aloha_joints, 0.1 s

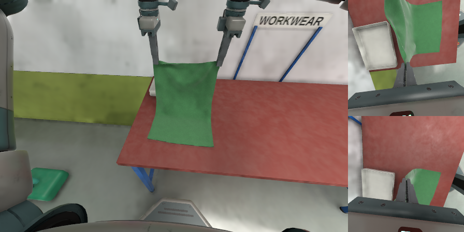R joints 122 25 -106 78 -65 91 -40, 681 -151 301, 9 0 -100, -100 1 -9, 3. L joints 128 21 -118 76 123 -85 -44, 683 138 299, 8 0 -100, -100 1 -8, 4. Torso joints 596. Base. Head 5 47. Camera 136 7 520, 68 6 -73, 8 -100 0
[2.234, 0.358, -2.057, 1.333, 2.154, -1.478, -0.770, 0.03, 2.131, 0.430, -1.849, 1.354, -1.142, 1.595, -0.692, 0.02, 0.596, 0.000, 0.000, 0.000, 0.085, 0.819]

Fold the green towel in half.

[2.195, 0.343, -2.061, 1.290, 2.132, -1.461, -0.793, 0.03, 2.108, 0.411, -1.877, 1.310, -1.151, 1.564, -0.727, 0.03, 0.595, 0.000, 0.000, 0.000, 0.084, 0.819]
